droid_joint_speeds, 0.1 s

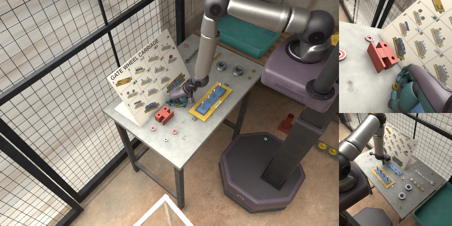R joints -25 81 8 92 8 -31 -15, 479 280 796, 0 0 -100, 87 50 0, 12, tips 17 28 106, 17 66 108, 7 43 75, -10 40 66, -22 39 59. Torso joints 880. Base. Camera -74 897 1883, 41 -42 -81, -76 -65 -6

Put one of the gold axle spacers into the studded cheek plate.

[0.00, 0.00, 0.00, 0.00, 0.00, 0.00, 0.00, 0.93, 0.000, 0.000, 0.000, -0.006, -0.024, -0.002, 0.000, 0.000, 0.000, 0.000, 0.000, 0.000, 0.000, 0.000, 0.000, 0.000, 0.000, 0.000, 0.00]
